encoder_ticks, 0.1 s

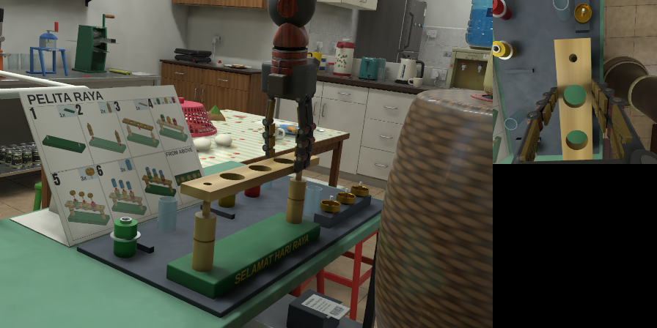R joints 9 30 20 117 -36 13 -70, 477 -104 187, 1 -14 -99, -99 -11 0, 57. Torso joints 420. Camera -76 680 410, 62 -75 -25, -75 -65 9
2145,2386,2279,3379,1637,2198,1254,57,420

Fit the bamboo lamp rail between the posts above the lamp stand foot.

2148,2388,2278,3381,1643,2195,1246,48,420
